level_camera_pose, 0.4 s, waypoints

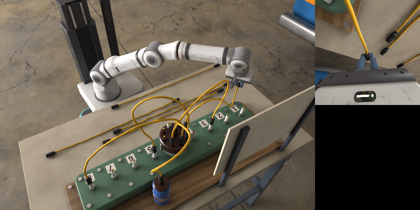R 363 807 819, 25 92 29, -86 7 51, 14. Base. Camera 867, -2 76 65, 100 3 0
R591702455525592529414507551014 B500500500

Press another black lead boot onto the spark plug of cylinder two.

R582690438514598489405517527000
